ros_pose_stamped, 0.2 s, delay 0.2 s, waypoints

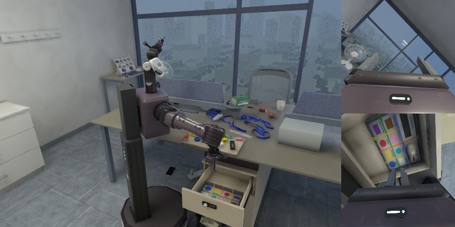R 346 -275 233, 0 4 -100, -93 -36 -2, 12. L 295 441 999, 56 77 30, 46 -60 65, 110. Base. Camera -390 -1376 1179, 35 86 -38, 92 -40 -5
right_pose: {position: {x: 0.3455, y: -0.2751, z: 0.2332}, orientation: {x: -0.825, y: 0.565, z: 0.009, w: 0.017}}
right_gripper: {position: 0.0123}
left_pose: {position: {x: 0.2951, y: 0.4407, z: 0.9989}, orientation: {x: -0.391, y: -0.442, z: -0.804, w: 0.074}}
left_gripper: {position: 0.1100}
base: {forward: 0.0000, left: 0.0000, turn_left: 0.000}

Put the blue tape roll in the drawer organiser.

right_pose: {position: {x: 0.3496, y: -0.2464, z: 0.3216}, orientation: {x: -0.730, y: 0.682, z: 0.027, w: 0.030}}
left_pose: {position: {x: 0.2953, y: 0.4408, z: 0.9992}, orientation: {x: -0.392, y: -0.440, z: -0.804, w: 0.072}}
base: {forward: -0.0003, left: 0.0005, turn_left: 0.000}
